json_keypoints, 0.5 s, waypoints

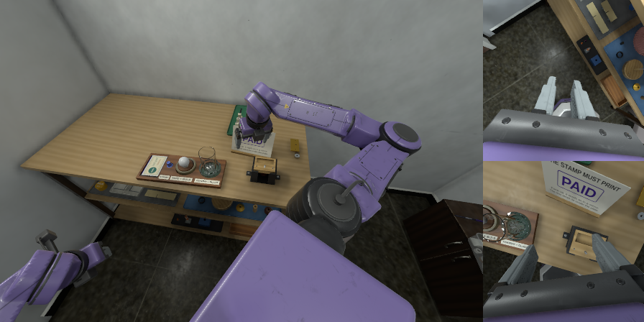R 364 -443 206, 24 -16 -96, -56 -83 0, 93. L 484 119 91, 40 -9 -91, -23 -97 0, 28. Base. Head -51 50. Camera 98 -60 654, 40 -49 -77, -78 -63 0
{"right": {"points": [335.3, -423.7, 320.6, 395.5, -395.8, 205.7, 332.4, -489.6, 205.5]}, "left": {"points": [436.1, 129.7, 201.1, 478.2, 95.3, 91.4, 489.3, 142.0, 91.5]}, "base": [0.0, 0.0, 0.000], "head": [-0.888, 0.881]}

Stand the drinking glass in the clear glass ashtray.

{"done": true}
